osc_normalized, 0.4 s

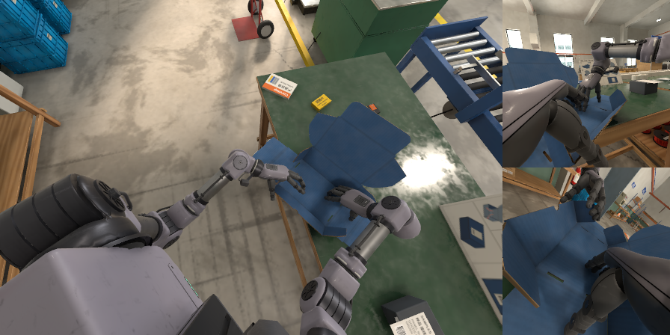R 540 -99 835, 1 3 -100, 3 100 3, 96, tips 15 -12 123, 26 105 124, 5 107 126, -16 106 122, -40 102 103. L 410 74 895, -5 -71 -70, -78 47 -41, 96, tips 15 12 123, 26 -104 125, 5 -107 126, -16 -106 122, -39 -101 104. Base. Camera 198 41 1597, 25 27 -93, 73 -68 0

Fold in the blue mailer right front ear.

[0.000, 0.000, 0.000, 0.000, 0.000, 0.000, -1.00, 0.000, 0.000, 0.000, 0.000, 0.000, 0.000, 0.000, -0.004, -0.006, 0.000, 0.000, 0.000, 0.000, 0.000, 0.000, 0.223, -0.035, -0.038, 0.245, 0.356, -0.158, -1.00, 0.000, 0.000, 0.000, 0.000, 0.000, 0.000, 0.000, 0.000, 0.000, 0.000, 0.000, 0.000, 0.000, 0.000, 0.000, 0.000, 0.000, 0.000]
